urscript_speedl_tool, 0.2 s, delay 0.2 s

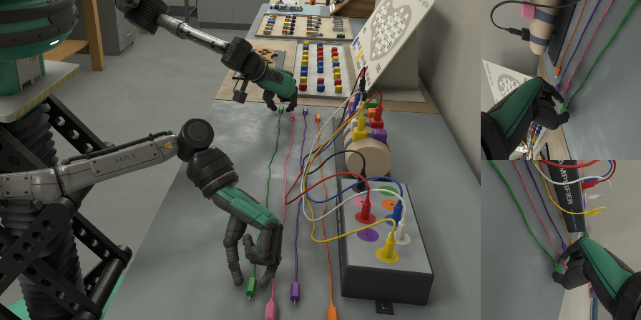R 22 494 519, -8 81 -58, 99 1 -14, 11, tips 15 29 124, 15 65 125, 6 44 74, -10 40 67, -21 39 59. L 114 492 1154, 9 82 56, -99 0 15, 11, tips 15 -29 124, 16 -66 126, 7 -44 74, -10 -40 66, -21 -39 59. Base. Camera 508, 1 49 87, 100 -1 0

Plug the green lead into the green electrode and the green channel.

speedl(in_tool([0.000, 0.000, 0.000, 0.00, 0.00, 0.00]), a=5) # right
rq_move(229) # right
set_thumb([-0.001, 0.012, 0.000]) # right
set_index([0.000, -0.013, 0.000]) # right
set_middle([0.000, 0.000, 0.000]) # right
set_ring([0.000, 0.000, 0.000]) # right
set_little([0.000, 0.000, 0.000]) # right
speedl(in_tool([-0.001, 0.001, -0.003, 0.00, 0.00, 0.00]), a=5) # left
rq_move(228) # left
set_thumb([0.000, -0.010, 0.000]) # left
set_index([0.000, 0.015, 0.000]) # left
set_middle([0.000, 0.000, 0.000]) # left
set_ring([0.000, 0.000, 0.000]) # left
set_little([0.000, 0.000, 0.000]) # left
set_base([0.000, 0.000, 0.00])
